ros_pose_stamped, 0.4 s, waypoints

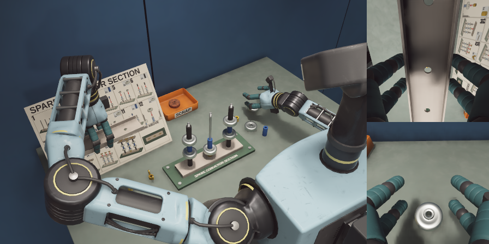R 648 -273 68, 90 7 -44, 8 -100 0, 57, tips 19 -37 131, 19 36 131, -19 37 131, -19 -37 131. L 495 363 276, 0 0 -100, 100 9 0, 50, tips 19 33 131, 19 -33 131, -19 -33 131, -19 33 130. Base. Camera -211 439 941, 67 -31 -68, -45 -89 -4
right_pose: {position: {x: 0.6480, y: -0.2725, z: 0.0682}, orientation: {x: -0.847, y: -0.032, z: -0.530, w: 0.022}}
right_gripper: {position: 0.0571}
right_thumb: {thumb_x: 0.0186, thumb_y: -0.0368, thumb_z: 0.1312}
right_index: {index_x: 0.0186, index_y: 0.0365, index_z: 0.1313}
right_middle: {middle_x: -0.0186, middle_y: 0.0368, middle_z: 0.1311}
right_ring: {ring_x: -0.0186, ring_y: -0.0366, ring_z: 0.1311}
left_pose: {position: {x: 0.4949, y: 0.3634, z: 0.2761}, orientation: {x: -0.674, y: -0.739, z: 0.001, w: 0.000}}
left_gripper: {position: 0.0496}
left_thumb: {thumb_x: 0.0187, thumb_y: 0.0329, thumb_z: 0.1308}
left_index: {index_x: 0.0186, index_y: -0.0329, index_z: 0.1307}
left_middle: {middle_x: -0.0186, middle_y: -0.0330, middle_z: 0.1306}
left_ring: {ring_x: -0.0186, ring_y: 0.0328, ring_z: 0.1305}
base: {forward: 0.0000, left: 0.0000, turn_left: 0.000}

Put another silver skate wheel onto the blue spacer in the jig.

right_pose: {position: {x: 0.6485, y: -0.2734, z: 0.0651}, orientation: {x: -0.847, y: -0.032, z: -0.529, w: 0.021}}
right_gripper: {position: 0.0574}
right_thumb: {thumb_x: 0.0186, thumb_y: -0.0370, thumb_z: 0.1312}
right_index: {index_x: 0.0186, index_y: 0.0367, index_z: 0.1314}
right_middle: {middle_x: -0.0186, middle_y: 0.0371, middle_z: 0.1311}
right_ring: {ring_x: -0.0186, ring_y: -0.0367, ring_z: 0.1309}
left_pose: {position: {x: 0.4945, y: 0.3633, z: 0.2777}, orientation: {x: -0.674, y: -0.739, z: 0.001, w: 0.001}}
left_gripper: {position: 0.0351}
left_thumb: {thumb_x: 0.0190, thumb_y: 0.0132, thumb_z: 0.1259}
left_index: {index_x: 0.0176, index_y: -0.0029, index_z: 0.1208}
left_middle: {middle_x: -0.0196, middle_y: -0.0029, middle_z: 0.1216}
left_ring: {ring_x: -0.0196, ring_y: 0.0028, ring_z: 0.1205}
base: {forward: 0.0001, left: 0.0001, turn_left: 0.000}
